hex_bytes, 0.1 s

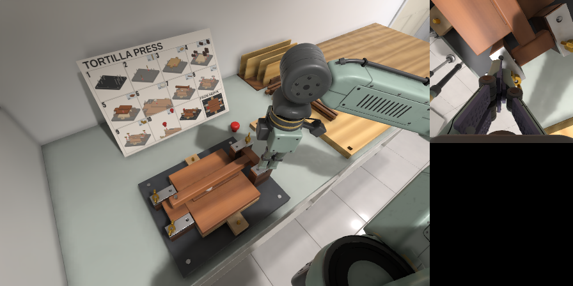R 143 423 285, 0 100 0, 3 0 100, 0. Base. Camera 1444, 2 78 63, 100 -3 0

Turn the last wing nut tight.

84C89E808800800800FF0800800800
